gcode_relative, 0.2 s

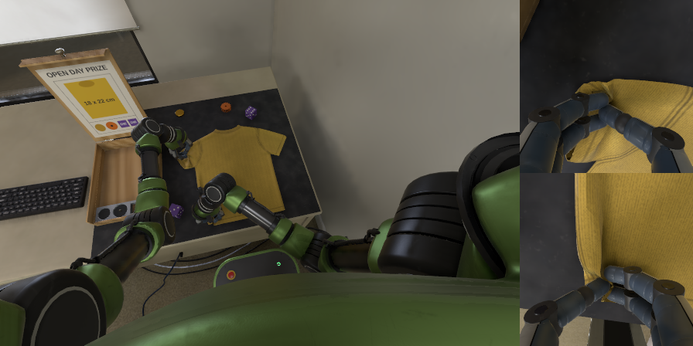R 336 119 14, 0 1 -100, 26 -96 -1, 0, tips 0 -5 141, 12 6 143, -12 6 143. L 646 203 15, 0 0 -100, 51 -86 0, 0, tips 0 1 139, 12 -6 144, -12 -4 143. Base. Head -12 64. Camera 92 -12 839, 43 -9 -90, -21 -98 0

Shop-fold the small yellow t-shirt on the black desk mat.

T1 G91 G1 X0.0 Y-0.8 Z2.6 A0.1 B0.0 C-0.5 S0.0
T2 G91 G1 X0.2 Y-4.3 Z7.5 A0.1 B0.2 C-1.3 S0.0
